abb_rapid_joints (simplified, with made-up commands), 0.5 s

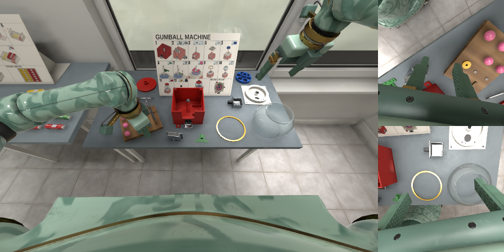R joints 110 60 -91 107 122 -104 -110, 520 -300 282, 21 4 -98, 17 -99 0, 110. L joints 74 46 -77 126 113 -118 71, 386 172 135, -1 0 -100, 73 69 0, 42. Torso joints 281. Base. Head 0 60. Camera 156 0 560, 50 0 -86, -1 -100 0
T_ROB_R: MoveAbsJ [110.1,60.1,-91.2,106.9,122.3,-103.7,-110.4], v10, fine, tool0;
T_ROB_R: g_MoveTo 110.0;
T_ROB_L: MoveAbsJ [74.2,46.0,-76.9,126.5,112.5,-117.9,70.7], v10, fine, tool0;
T_ROB_L: g_MoveTo 41.8;
Set_torso [281.2];
Set_base [0.0,0.0,0.0];
Set_head [-0.4,59.7];

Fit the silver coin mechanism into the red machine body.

T_ROB_R: MoveAbsJ [109.9,60.1,-91.2,106.9,122.1,-103.5,-110.5], v10, fine, tool0;
T_ROB_L: MoveAbsJ [68.5,27.3,-76.1,114.3,107.0,-123.6,36.2], v200, fine, tool0;
Set_torso [282.1];
